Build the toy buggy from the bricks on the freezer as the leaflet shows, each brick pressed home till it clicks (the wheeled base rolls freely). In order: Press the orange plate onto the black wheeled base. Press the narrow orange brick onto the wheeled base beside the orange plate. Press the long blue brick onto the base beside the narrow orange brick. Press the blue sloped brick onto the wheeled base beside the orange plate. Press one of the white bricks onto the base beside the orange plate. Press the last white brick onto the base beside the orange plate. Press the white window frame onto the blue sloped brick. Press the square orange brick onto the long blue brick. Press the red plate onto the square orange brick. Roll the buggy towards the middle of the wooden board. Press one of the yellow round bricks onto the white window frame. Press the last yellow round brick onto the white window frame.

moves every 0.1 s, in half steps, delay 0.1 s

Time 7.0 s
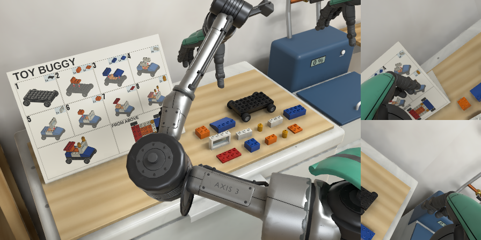C538 R604620495500600500453500588096t515488623i521606624m504606625r487607622l472604602e684618454 L514622450500600500548500412096t515512623i521394624m504394625r487393622l472396602e492613361

hold
B503499500
B510495500
B519491500
B526488500
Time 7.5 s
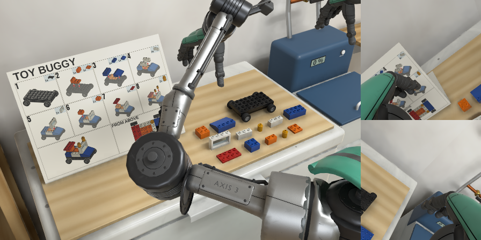C538 R604619498500600500453500588096t515488623i521606624m504606625r487607622l472604602e684618458 L514622453500600500548500412096t515512623i521394624m504394625r487393622l472396602e492613365

B529487500
B528487500
B522490500
B513494500
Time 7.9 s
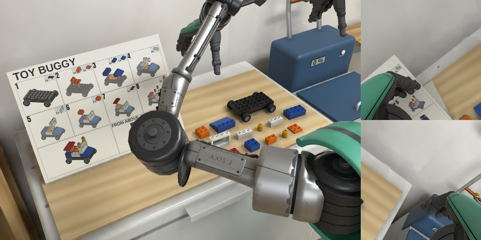C538 R603621513501600499453501588096t515488623i521606624m504606625r487607622l472604602e683618471 L513623468501600499548499412096t515512623i521394624m504394625r487393622l472396602e491613378

hold
hold
hold
hold
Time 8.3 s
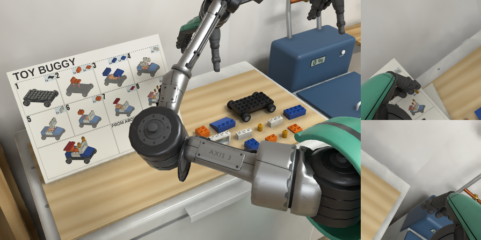C538 R603620512500600500453500588096t515488623i521606624m504606625r487607622l472604602e683618472 L513622467500600500548500412096t515512623i521394624m504394625r487393622l472396602e491613379

hold
hold
hold
hold
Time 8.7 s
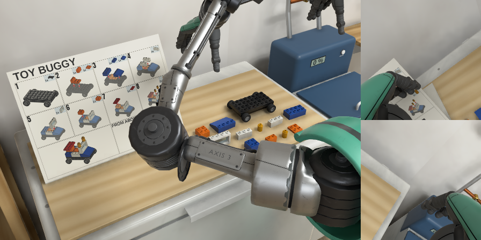C538 R603620513500600500453501588096t515488623i521606624m504606625r487607622l472604602e683618472 L513623468501600500548499412096t515512623i521394624m504394625r487393622l472396602e491613379

hold
R498500498
R493504497497500505500
R484508493492498510500 L500500500
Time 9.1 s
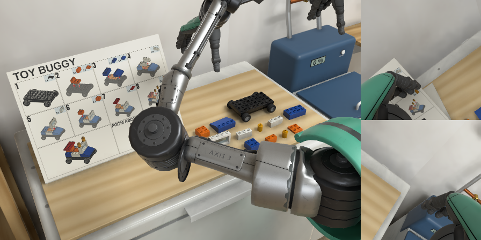C538 R602621513499600499453501588096t515488623i521606624m504606625r487607622l472604602e683618472 L513622468500600500548499412096t515512623i521394624m504394625r487393622l472396602e491613379

R476512485487498515500e502502500
R467514478482498520500e509500496
R457516472477500525500e507502496
R452514467470500533500e507506496
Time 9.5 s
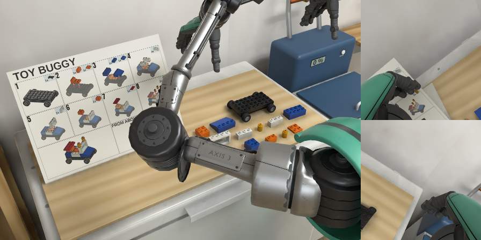C538 R595623508485598486451505587096t515488623i521606624m504606625r487607622l472604602e684619471 L513622468500600500548500412096t515512623i521394624m504394625r487393622l472396602e491613379

R447514460461502537500e509510496
R443510455453506541500e513510493
R441500451444508547500e513510493
R441490451435512549500e515512493
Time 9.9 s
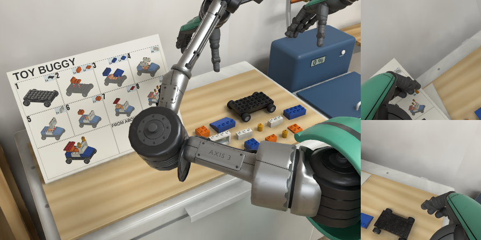C538 R582625498457580458451519585096t515488623i521606624m504606625r487607622l472604602e686621470 L513622468501600500548500412096t515512623i521394624m504394625r487393622l472396602e491613379

R443478455425518551500e513512493
R445462465415524553500e514512491
R452450477405530553500e514512491
R458438497393534553500e514512491
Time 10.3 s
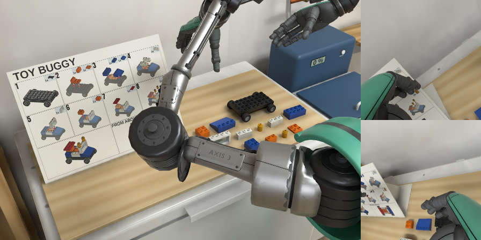C538 R569616489427524436452549573096t515488623i521606624m504606625r487607622l472604602e688623469 L513622468501600500548500412096t515512623i521394624m504394625r487393622l472396602e491613379

R466430515382536552500e509510494
R475428536374536551500e509512494
R485436552367534549500e505514495
R493450563361532548500e500510498
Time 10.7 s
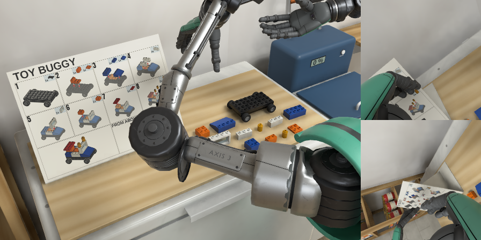C538 R563599498419447473441576527096t515488623i521606624m504606625r487607622l472604602e690626468 L513622468501600500548499412096t515512623i521394624m504394625r487393622l472396602e491613379

R498464566359528546500
R501488561359522546500
R503508553361518546500
R502532540362516546500e488514502
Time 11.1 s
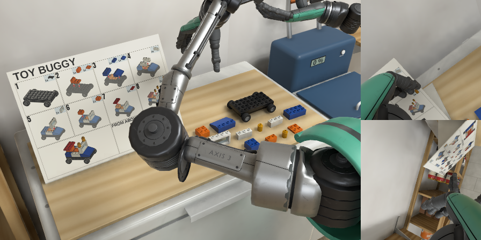C538 R564595514444436553417548470096t515488623i521606624m504606625r487607622l472604602e689628468 L513622468501600500548499412096t515512623i521394624m504394625r487393622l472396602e491613379

R502552528364516543500e487510505
R503570514368518542500e487508505
R504586499373520539500e487510505
R506592482379522538500e486512503
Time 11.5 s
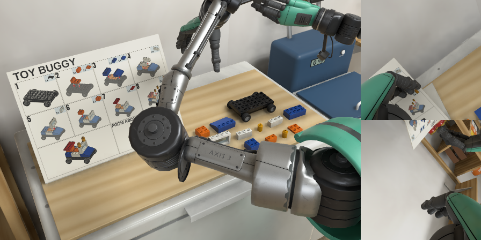C538 R565611519467498594407483467096t515488623i521606624m504606625r487607622l472604602e685630469 L513622468500600500548499412096t515512623i521394624m504394625r487393622l472396602e491613379

R510600469384526533500e486510503
R513598456391530527500e487506505
R515596446399534524500e487506505
R520590439408536518500e486508503
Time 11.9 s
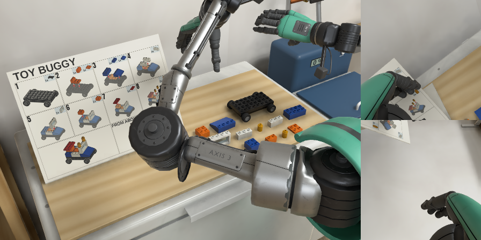C538 R569635509480563575413454515096t515488623i521606624m504606625r487607622l472604602e683632470 L513623468501600500548499412096t515512623i521394624m504394625r487393622l472396602e491614379

R523580434419538511500e486506503
R527572433428538507500e486506503
R529564435437538503500e489506504
R529554436445536499500e489506504
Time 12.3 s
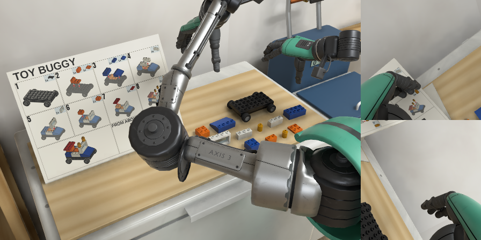C538 R575652493490593536427468561096t515488623i521606624m504606625r487607622l472604602e681634470 L513622468500600500548499412096t515512623i521394624m504394625r487393622l472396602e491613379

R531544442454534497500e490504502
R530534449462530496500e492502502
R528526457470526494500e492502502
R523520464476520495500e492504502
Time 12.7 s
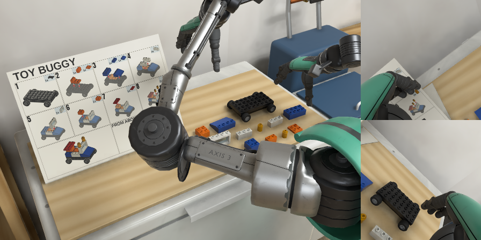C538 R581661481497599509443490582096t515488623i521606624m504606625r487607622l472604602e679634470 L513622468501600500548499412096t515512623i521394624m504394625r487393622l472396602e491613379

R517514474483516496500e494502501
R512510481489510494500
R506504491493506497500
R503502495
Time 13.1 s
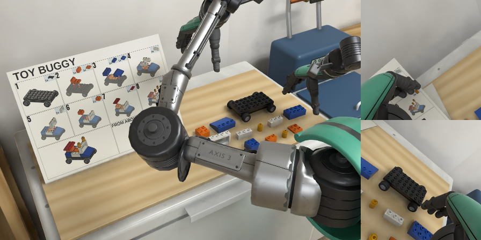C538 R584663476500600500450500587096t515488623i521606624m504606625r487607622l472604602e678635470 L513622468501600500548499412096t515512623i521394624m504394625r487393622l472396602e491613379

hold
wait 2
Rm500499500
Ri498500500m500485500r500492501l500499501
Ri496500500m500453485r500462496l502480507
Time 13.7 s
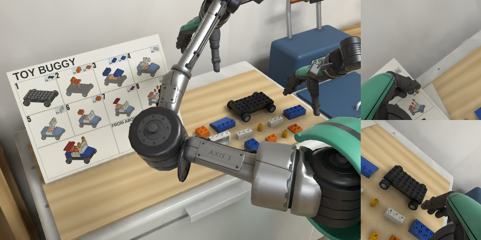C538 R584663476500600500451500587096t515488623i521606624m504603625r488605622l472604602e678635470 L513622468501600500548499412096t515512623i521394624m504394625r487393622l472396602e491613379

Ri495500500m501444465r502437471l505448499
Ri496500500m502456453r502445450l507437472
Rm502481463r502471451l505457452
Rr501494471
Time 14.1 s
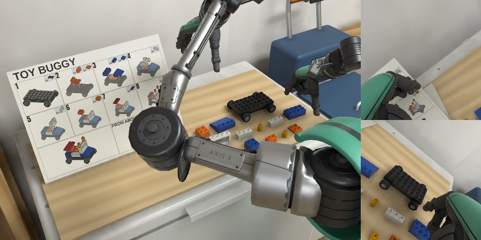C538 R584663476500600500451500587072t515488623i516605624m506545581r490540577l479539580e678635470 L513622468501600500548499412096t515512623i521394624m504394625r487393622l472396602e491613379

Rl500500480
Rr501501497
R502502500t500505501i500490501m500500499r500501498l501500498 L493500495
R504508501500500498500t500511502i500484501 L477500487
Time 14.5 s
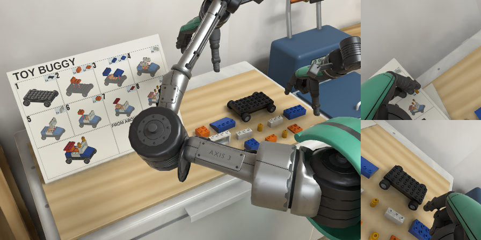C538 R584663476500600500451500587070t515489623i515603624m506544575r490540567l478539560e679635470 L513622467500600500548499412096t515512623i521394624m504394625r487393622l472396602e491613378

R504516501t500511501i500484497 L451498474
R504524501t500511500i500487489 L426498459
R502532500t500510495i501488483 L403500447
R500540500t500511488i501490486 L386500436
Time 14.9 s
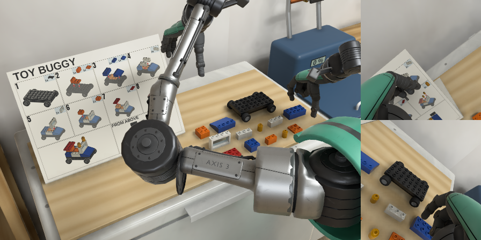C538 R585668477501600500450501587044t515503624i516581615m506544574r490540566l479539560e680637469 L498622459500600500548500412096t515512623i521394624m504394625r487393622l472396602e487615367

R500544500t500512483i500497492 L380498434
R502544500t501510486i500498498 L377498432e493496418
R502540500t499504498i500496499l500500499 L382500435e497492429
R500534500t500508502i502489498m500500497r500500498l500500498 L393500441500500500500
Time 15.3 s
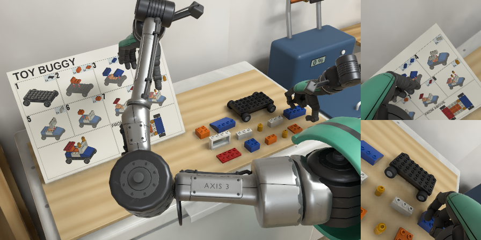C538 R585677477501600500450500587029t516516608i516576607m506544574r490540566l479539560e682640467 L472622445500600500548500412096t515512623i521394624m504394625r487393622l472396602e485615350

R500528502t500501499i500500501m500499500r500499500l500500499 L414500453
R500518502t500506495i500497499m500500499r500500499l500500499 L440498468
R500510500t500498496i499506501m500500502r500500501l500500501 L468500482
L489500494
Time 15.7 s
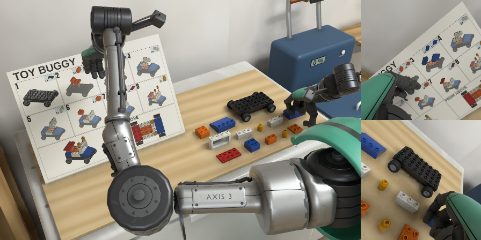C538 R585682477501600500450500587022t516520607i517572607m506543573r490540565l479539558e682641467 L459622438501600500548499412096t515512623i521394624m504394625r487393622l472396602e485615345

hold
hold
R500500500
R500506500
R498520502
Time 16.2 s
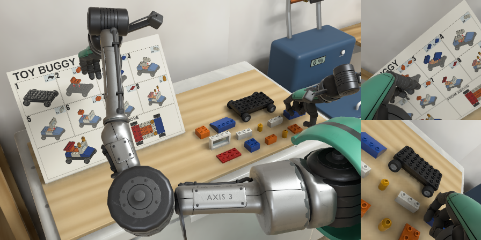C538 R585682477501600500450500587027t516518607i516576607m506544574r490540566l478539559e682642466 L458622438500600500548500412096t515512623i521394624m504394625r487393622l472396602e485615344

R498530502
R498534500
R498530500
R500524500500500502500e502502498
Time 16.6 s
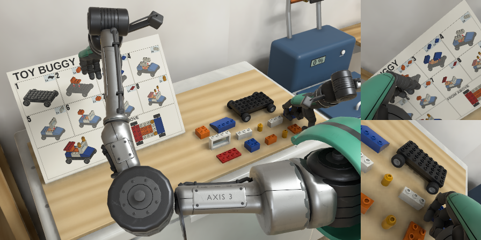C538 R585688477501600500450500587027t516518607i516576607m506544574r490540566l478539559e682644465 L458622438500600500548499412096t515512623i521394624m504394625r487393622l472396602e485615344

R500516500
L500498498
hold
hold
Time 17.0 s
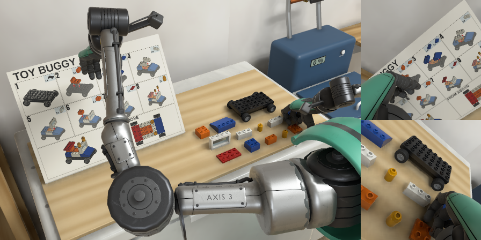C538 R585691477500600500450500587027t516518607i516576607m506544574r490540566l478539559e682644465 L458622437500600500548499412096t515512623i521394624m504394625r487393622l472396602e485615344

L500500500
R502500500
R502504500
R500504500
R500504500
hold
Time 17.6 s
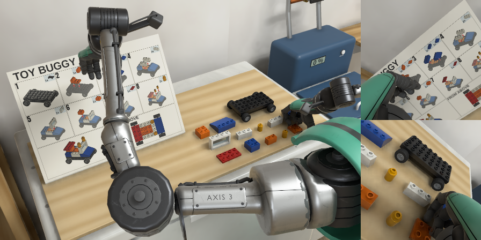C538 R585691477500600500450500587027t516518606i516576607m506544574r490540566l478539559e682644465 L458622437500600500548500412096t515512623i521394624m504394625r487393622l472396602e485615344

Rt501500500
hold
Rt501501500
R501502504t501506499i501494499m500500498r500500499l501500499
R501500506t501514497i502487496m500500497r500500497l501500497
Rt502520494i503481492
Rt501515496i502487495m500500497r500500497
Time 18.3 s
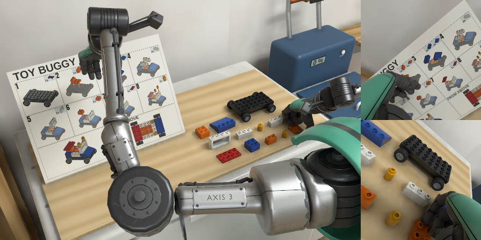C538 R585692478500600500450500587016t517525605i517569605m506544572r490540563l479539557e683644465 L458622438500600500548499412096t515512623i521394624m504394625r487393622l472396602e485615344

Rt501509498i501492498m500500497r500500497l501501498
Rt500504499i500496500m500500497l501501498
Rt500499500i500500501m500500497r500500497l500500498
Rm500500497r500500497l500500498
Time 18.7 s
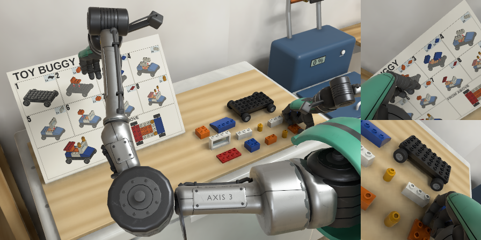C538 R585691478500600500450500587016t517526606i517569607m506544568r490540560l479540554e683644465 L458622437500600500548500412096t515512623i521394624m504394625r487393622l472396602e485615344

R500498500t500502500i500497500m500500497l500500498
R502492500t500503499m500500497r500501498l500501498
R502486498
R500480500t500504499i500496499m500501498l500501499
R498472500i501496499m500501499r500502499
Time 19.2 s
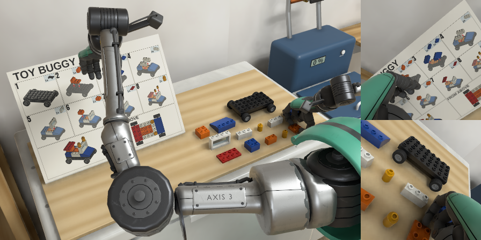C538 R585690478500600500451500587015t517526606i517568607m506544565r490541558l478541552e683643466 L458622437500600500548499412096t515512623i521394624m504394625r487393622l472396602e485615344

R495462503
R477458519500502498500
R450460545
R426468567e422492527
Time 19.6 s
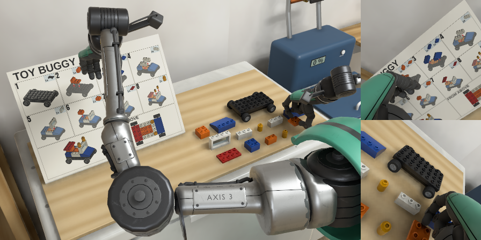C538 R582682481500600500451500587016t517526606i518568607m506545564r490542557l478541552e677642468 L459622437500600500548500412096t515512623i521394624m504394625r487393622l472396602e485615344

R410480578500502498500e409492523
R407486581e404492518
R412488578502502500500e408490511
R433500559
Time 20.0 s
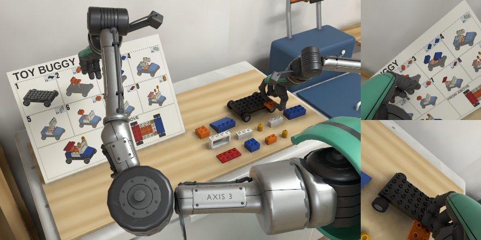C538 R563678497502600499452502588016t517526606i518568607m506545564r490542557l478541552e657640473 L458623438500600500548499412096t515512623i521394624m504394625r487393622l472396602e485615344

R459516537
R481522518502502502500
hold
R500502500
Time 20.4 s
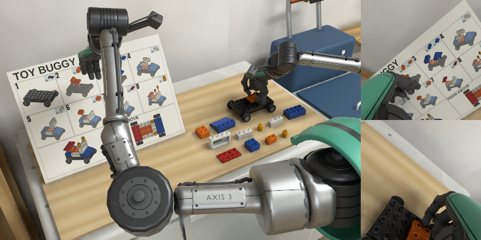C538 R556680504502600500453501588016t517526606i518568607m506545564r490542557l478541552e651640472 L458622438500600500548500412096t515512623i521394624m504394625r487393622l472396602e485615344

hold
hold
R500502500500500508500
R502502500501500514500
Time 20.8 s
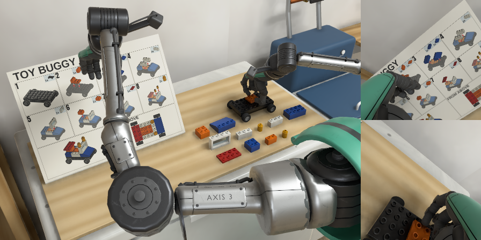C538 R556681504501600500453501588016t517526606i518568607m506545564r490542557l478541552e652641472 L458622437500600500548499412096t515512623i521394624m504394625r487393622l472396602e485615344

R502502500501500514500
R502500500500498510500
R500502500499498506500
R500506502
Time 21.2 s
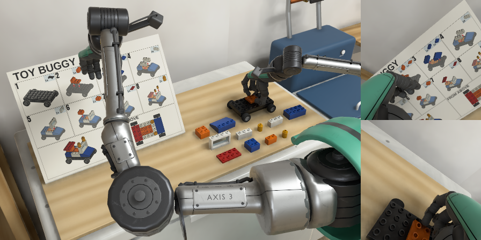C538 R555681504492600500452496588016t517526606i518568607m506545564r490542557l478541552e656643471 L458622437500600500548500412096t515512623i521394624m504394625r487393622l472396602e485615344

R500506502
R500506502
R502506502
hold
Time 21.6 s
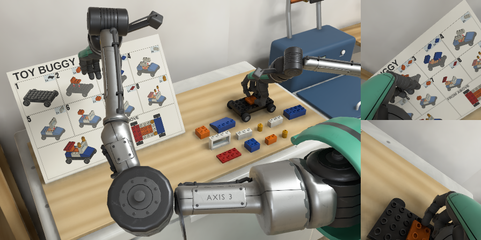C538 R555682504492600500453496588016t517526606i518568607m506545564r490542557l478541552e656643471 L458622437500600500548500412096t515512623i521394624m504394625r487393622l472396602e485615344

R500504500
hold
R500504500
hold
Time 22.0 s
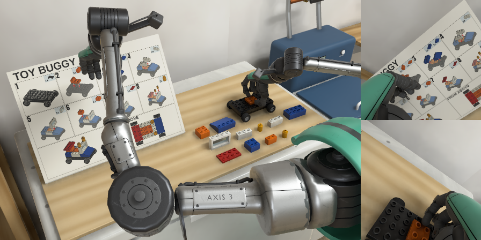C538 R555682504492600500453496588016t517526606i518568607m506545564r490542557l478541552e656643471 L458622437500600500548500412096t515512623i521394624m504394625r487393622l472396602e485615344

Rt500503499i500497499
R502502500t500501500i500499500
R500500500t500499500i500501500
R500500500t500498500i500501500
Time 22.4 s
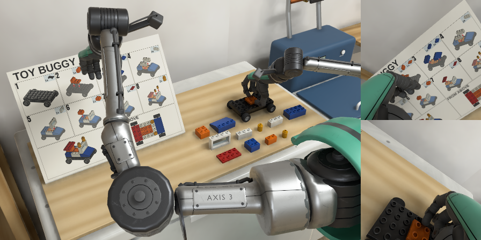C538 R555682504492600500453496588016t517525606i517568607m506545564r490542557l478541552e656643471 L458622437500600500548499412096t515512623i521394624m504394625r487393622l472396602e485615344

Rt500497500i500502500
Rt500497500i500503500
R500498500t499494500i499505500m500500502r500499501l500500501
R502488498m500499505r500499502
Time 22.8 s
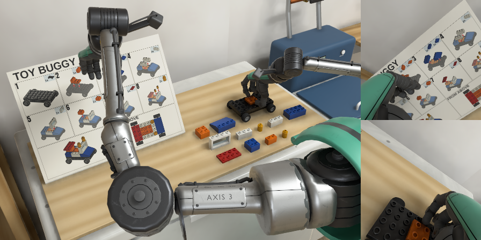C538 R555682504492600500453496588021t516522606i517572607m506545564r490542557l478541552e656643471 L458622437500600500548500412096t515512623i521394624m504394625r487393622l472396602e485615344

R503478493500500498500t499495500i499503500m500500506r500498507l501498505
R506480480500500492500t500499500m500500506
R511490467501500485500m500500505l500499502
R511504467501500485500t501501500m500499504r500500502l500500502
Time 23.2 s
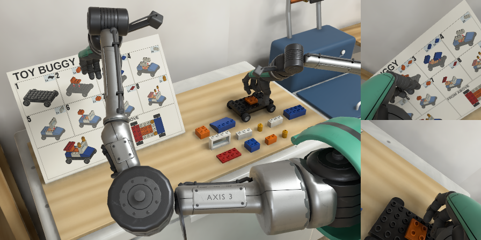C538 R557679500497600500452498588026t516518606i516574607m506544571r490540564l479539557e655642472 L458622438500600500548499412096t515512623i521394624m504394625r487393622l472396602e485615344

R508510478500500490500r500500502l500500502
R502512489
R501510496l500500502
R500514498
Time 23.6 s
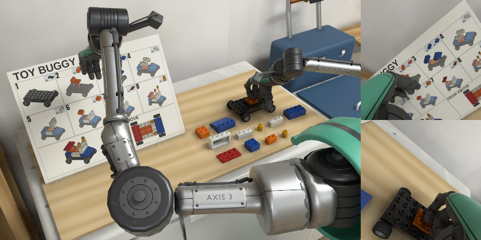C538 R558681497502600500452500588025t517519606i516574607m506543574r490540566l479539559e654642471 L458622438500600500548499412096t515512623i521394624m504394625r487393622l472396602e485615344

R502520500e502500500
R504526501
R509530502i500500502
R509528504
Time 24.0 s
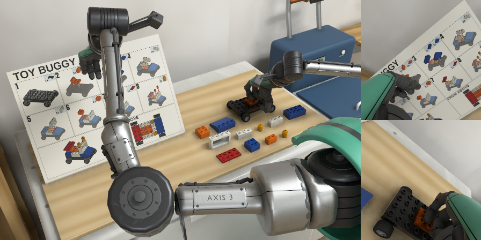C538 R558683498501600502452499588025t517519606i517574605m506543574r490540566l478539559e655642471 L458622437500600500548500412096t515512623i521394624m504394625r487393622l472396602e486615344

R511524504i499501504
R509516502
R506506501i499502505
R504500499i499502505
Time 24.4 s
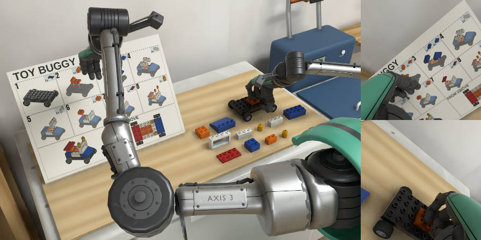C538 R559682499500600502453498588025t517519606i517574606m506543574r490540566l478539559e656642471 L458622437500600500548500412096t515512623i521394624m504394625r487393622l472396602e485615344

R502496498
R502488498i499503503
R502476500
R500460502i500501499
